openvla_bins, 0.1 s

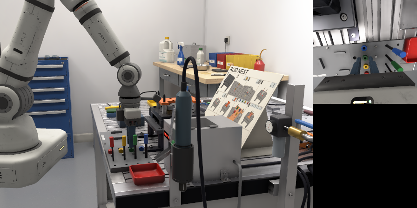R -82 125 1057, 1 98 21, 25 20 -95, 24. Camera 1190, -1 -98 -21

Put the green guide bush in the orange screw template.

128 130 128 128 128 128 55
